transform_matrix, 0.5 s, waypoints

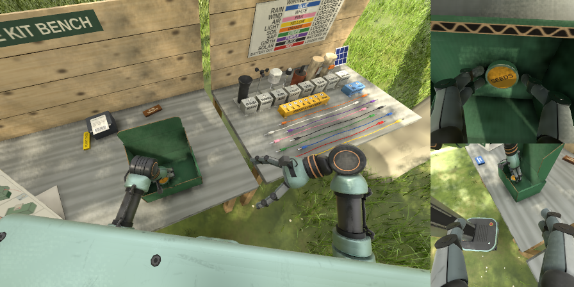R 337 -103 249, -6 74 -67, 100 8 -1, 126, tips 0 -74 146, 12 74 146, -12 73 147. L 393 286 22, 23 6 -97, -44 89 -5, 64, tips 0 42 145, 12 -39 147, -12 -39 147. Base. Head 7 56. Camera 122 8 761, 55 7 -83, 12 -99 0
right matrix: -0.050 0.997 -0.063 0.337 0.671 0.080 0.737 -0.103 0.740 -0.006 -0.673 0.249; gripper: 0.126; thumb: 0.000 -0.074 0.146; index: 0.012 0.074 0.146; middle: -0.012 0.073 0.147
left matrix: -0.867 -0.445 0.226 0.393 -0.443 0.895 0.063 0.286 -0.230 -0.046 -0.972 0.022; gripper: 0.064; thumb: 0.000 0.042 0.145; index: 0.012 -0.039 0.147; middle: -0.012 -0.039 0.147
base: 0.000 0.000 0.000
head: 0.120 0.980

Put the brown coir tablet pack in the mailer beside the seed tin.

right matrix: -0.050 0.997 -0.063 0.337 0.672 0.080 0.736 -0.103 0.739 -0.006 -0.674 0.249; thumb: 0.000 -0.074 0.145
left matrix: -0.867 -0.445 0.227 0.384 -0.443 0.894 0.061 0.281 -0.230 -0.048 -0.972 0.103; gripper: 0.062; thumb: 0.000 0.040 0.146
head: 0.118 0.980
